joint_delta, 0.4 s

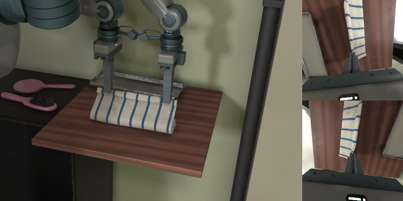R joints 106 -19 132 118 92 50 -6, 492 -388 93, -1 -1 -100, 100 4 -1, 2. L joints 80 -8 -97 86 -99 84 8, 486 -188 94, -1 0 -100, -100 -4 1, 2. Torso joints 799. Base. Camera -622 -663 641, 86 25 -44, 31 -95 5

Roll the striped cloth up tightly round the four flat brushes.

R430518524426546471514498 L451495463426460452448498 T502 B500500500
